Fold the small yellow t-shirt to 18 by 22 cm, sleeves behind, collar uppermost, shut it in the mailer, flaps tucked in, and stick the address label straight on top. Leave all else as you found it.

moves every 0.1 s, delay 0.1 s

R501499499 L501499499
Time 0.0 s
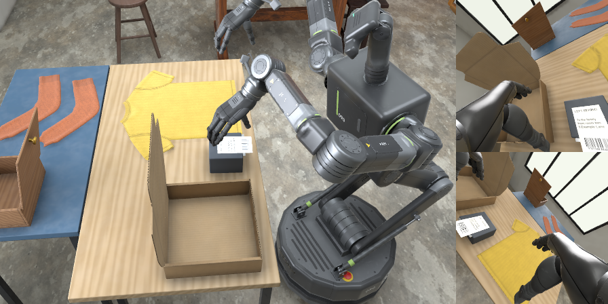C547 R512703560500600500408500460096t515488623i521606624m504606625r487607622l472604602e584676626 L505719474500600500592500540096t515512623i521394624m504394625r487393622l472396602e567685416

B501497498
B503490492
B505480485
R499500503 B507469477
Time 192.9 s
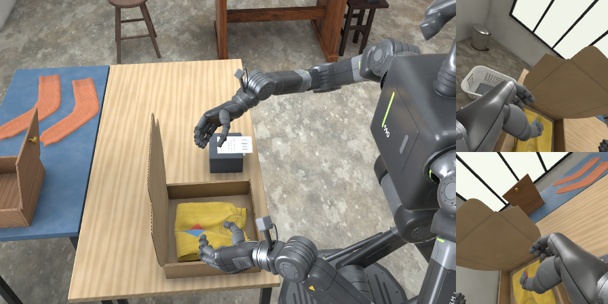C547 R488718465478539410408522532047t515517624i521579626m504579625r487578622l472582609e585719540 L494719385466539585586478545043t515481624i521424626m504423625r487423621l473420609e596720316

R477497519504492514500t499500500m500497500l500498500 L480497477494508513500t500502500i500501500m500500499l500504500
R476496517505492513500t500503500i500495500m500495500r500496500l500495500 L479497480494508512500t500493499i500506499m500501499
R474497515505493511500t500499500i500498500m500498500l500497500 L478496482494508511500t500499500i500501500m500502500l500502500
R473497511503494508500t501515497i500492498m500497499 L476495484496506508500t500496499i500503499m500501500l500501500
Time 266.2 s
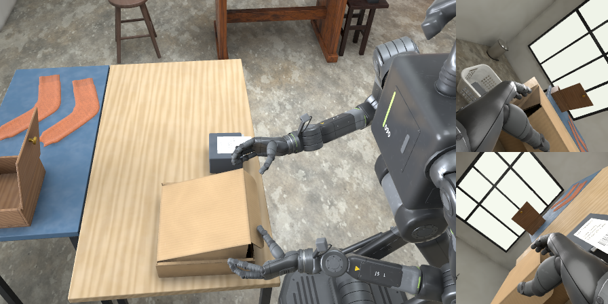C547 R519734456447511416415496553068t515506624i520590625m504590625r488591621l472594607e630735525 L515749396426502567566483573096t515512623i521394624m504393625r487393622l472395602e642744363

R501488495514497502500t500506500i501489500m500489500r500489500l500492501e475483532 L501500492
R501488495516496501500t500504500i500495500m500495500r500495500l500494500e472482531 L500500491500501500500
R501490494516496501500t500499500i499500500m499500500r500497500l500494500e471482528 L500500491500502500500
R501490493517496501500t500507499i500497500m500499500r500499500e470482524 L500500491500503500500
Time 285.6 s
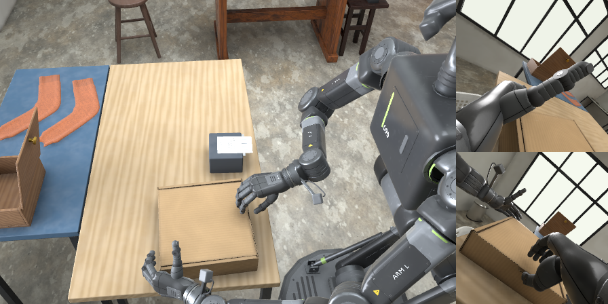C547 R519753430452587490415451481030t515524624i521569625m504569625r488570622l473572609e578732518 L461753394481525595598506518044t623481541i521423625m504422625r487422621l471397603e567720341

R511495516499502512500e514499516 L502482499492504506500
R512496520498502512500 L502484500492504506500
R513497523498502512500 L502488500492504506500
R513497525498502511500 L502491499492504507500
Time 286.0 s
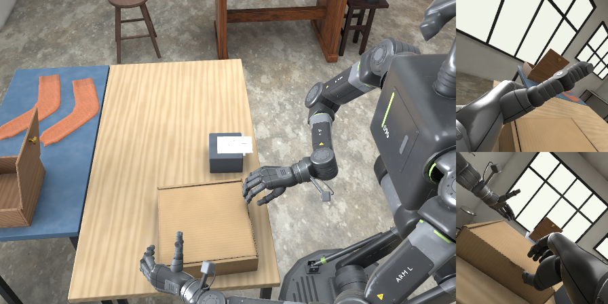C547 R523751438438578490424437484030t515524625i521569626m504569626r488570622l473572609e585731525 L462748394483535592598517511044t623481541i521423625m504422625r487422621l471397603e566717336

R513497526498502511500 L504494498492505508500
R512498527499503512500 L506497498490505508500
R511499527499503512500e515489521 L507498498489505508500
R510500527499502512500 L508498497489505509500
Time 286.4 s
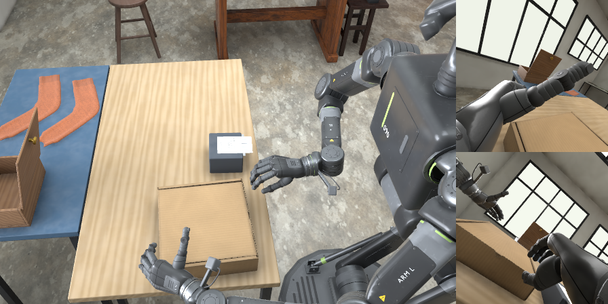C547 R528750449426567491435425488030t515524625i521569626m504569626r488570622l473572609e593728534 L463747393485545588596529502044t623481541i521423625m504422625r487422621l471397603e567715334

R509501526498502511500 L510498497490506509500
R509502526498502511500 L512498497490506509500
R508503527498502511500 L513498497489506508500
R507505528499502511500 L514498498489506508500
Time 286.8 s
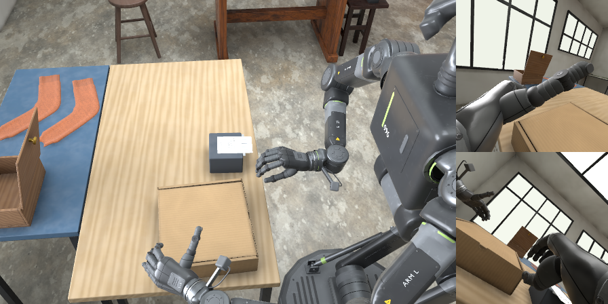C547 R531750460416554491447416491030t515524625i521569626m504569626r488570622l473572609e599723541 L468747391486556582591540489044t623481541i521423625m504422625r487422621l471397603e569714330

R507506529499502511500 L514497498490505509500e510500489
R507506530499502511500 L514498498490505509500e510501490
R507507530498503511500 L513498499490506509500e509499490
R506508529498503511500 L513498500489506508500e507497490
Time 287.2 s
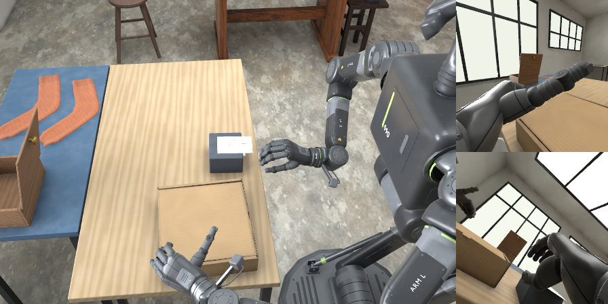C547 R534752472408539493461408494030t515524625i521569626m504569626r488570622l473572609e602720545 L473746390483566574584549475044t623481541i521423625m504422625r487422621l471397603e573714325

R504508528499502511500 L513498501490506508500e507496490
R503507528499502511500 L512498501490505508500e507495491
R502506526498503511500 L512500501490505508500
R501506523498503510500 L511500501491505508500
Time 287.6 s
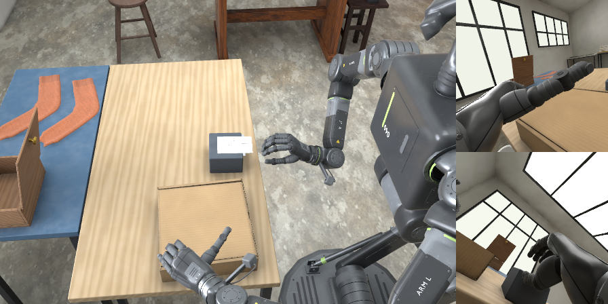C547 R535754484403524495476403497030t515524625i521569626m504569626r488570622l473572609e604719546 L478746390480574564576553462044t623481541i521423625m504422625r487422621l471397603e575712321

R499506521499502508500 L511502501491505507500
R497504519500501506500 L511502502491505507500
R495503518500501504500 L511503502491505507500
R493502516499501503500 L511503502492505507500
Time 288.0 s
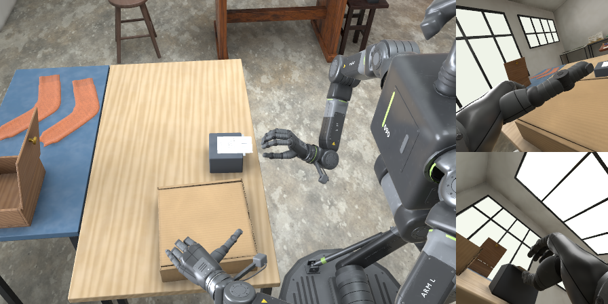C547 R535756491401515496485401499030t515524625i521569626m504569626r488570622l473572609e604719545 L482747390477579557568555451044t623481541i521423625m504422625r487422621l471397603e577711319

R492502513499501503500 L510503501493504506500
R492502511500501503500 L508503501493503505500
R493502508500501502500 L507502501494503504500
R494501506 L506501501496503504500
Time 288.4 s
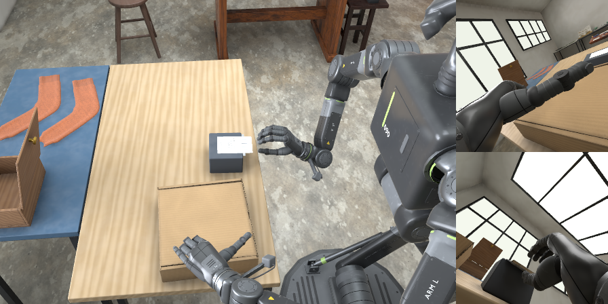C547 R531757497401511498489401499030t515524625i521569626m504569626r488570622l473572609e603719545 L486749391473583549560555441044t623481541i521423625m504422625r487422621l471397603e579710316

R495500504500501501500 L505501500497502503500
R497500503 L503501500497501502500
R498500502500500501500 L501500500
hold
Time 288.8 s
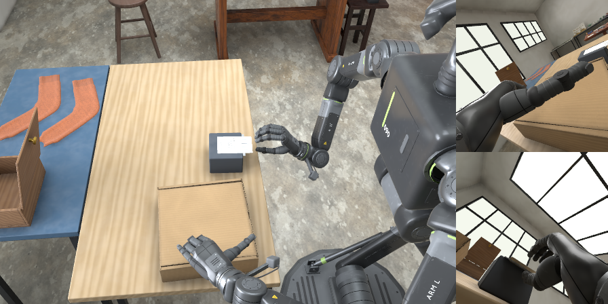C547 R530758498400510498490400500030t515524625i521569626m504569626r488570622l473572609e602720545 L487750391471584547557554438044t623481541i521423625m504422625r487422621l471397603e580710316

R500499500
hold
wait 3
R499500499 L500500500
hold
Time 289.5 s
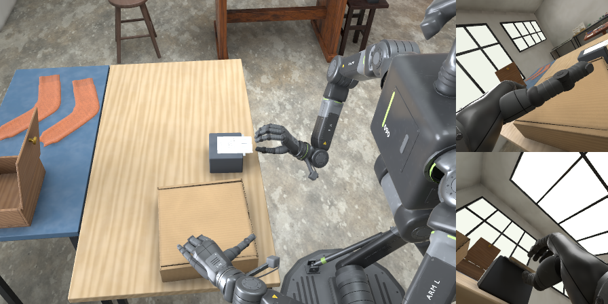C547 R530758498400509498491400500030t515524625i521569626m504569626r488570622l473572609e602720545 L487750391471584547557554438044t623481541i521423625m504422625r487422621l471397603e580710316

hold
hold
R498499500t500503500i500497500m500497500r500497500l500497500
R496499500t500504499m500498499r500495500l500495500
R494499500t501515496i500492498m500495498
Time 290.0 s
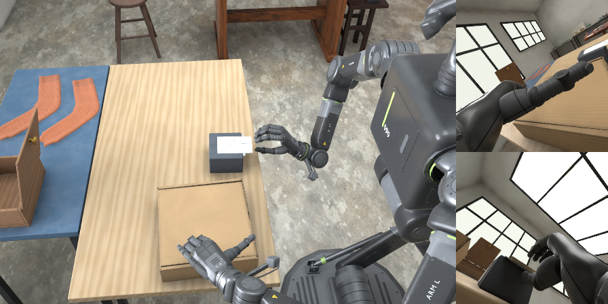C547 R529758498400509498491400500027t515526625i521568626m504567626r488568622l473570609e602720545 L487750391471584547557554438044t623481541i521423625m504422625r487422621l471397603e580710316

R492499499t500501500i500499500m500499500
R491499499t501508498i500495499m500497500
R491499499t499495502i500501501m500500501
R491499499t500503500i500497500m500499500e492501498
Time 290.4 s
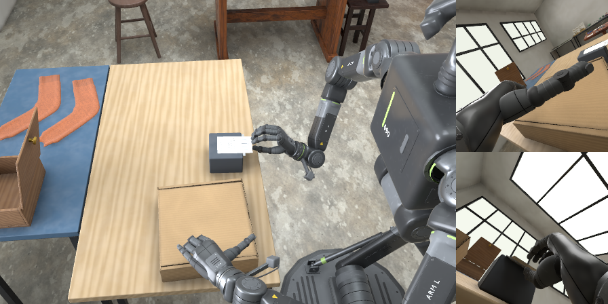C547 R526757498400509498491400500015t516534623i521562625m504564625r488565621l473567609e600720544 L487750391471584547557554438044t623481541i521423625m504422625r487422621l471397603e580710316

R491499499t501511497i500494498m500497499
R492499499t500497501i500501500m500500501
R495499499i500504501m500501501
R498499500t499491502
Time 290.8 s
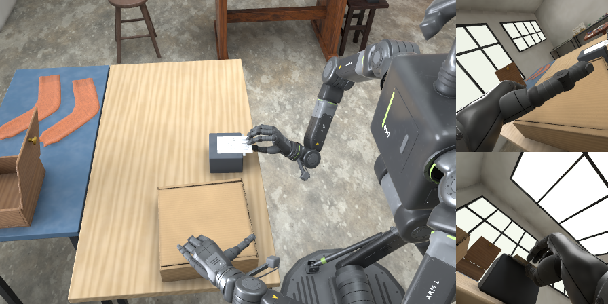C547 R522757498400509498491400500012t516535623i521561624m504563625r488565621l473567609e598720543 L487750391471584547557554438044t623481541i521423625m504422625r487422621l471397603e580710316

R499499500499500501500
hold
hold
hold
